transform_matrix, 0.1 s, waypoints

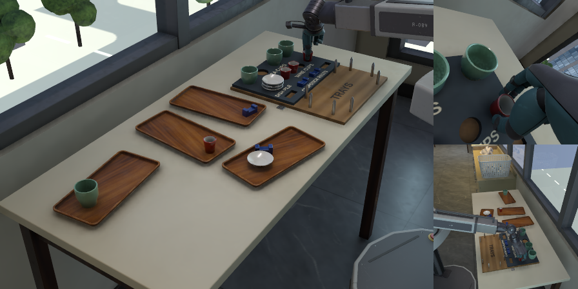R 708 80 867, -2 -1 -100, 79 -62 0, 32, tips 16 24 122, 24 70 123, 7 71 123, -8 29 64, -17 31 56. Base. Camera -766 1338 1755, 72 -42 -56, -52 -86 -2
matrix: 0.615 0.788 -0.017 0.708 0.788 -0.615 -0.015 0.080 -0.022 -0.004 -1.000 0.867; gripper: 0.032; thumb: 0.016 0.024 0.122; index: 0.024 0.070 0.123; middle: 0.007 0.071 0.123; ring: -0.008 0.029 0.064; little: -0.017 0.031 0.056
base: 0.000 0.000 0.000

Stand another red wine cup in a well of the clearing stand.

matrix: 0.615 0.788 -0.017 0.709 0.788 -0.615 -0.015 0.080 -0.022 -0.004 -1.000 0.869; gripper: 0.042; thumb: 0.016 0.018 0.122; index: 0.024 0.076 0.123; middle: 0.007 0.077 0.123; ring: -0.008 0.029 0.065; little: -0.017 0.030 0.059
base: 0.000 0.000 -0.001
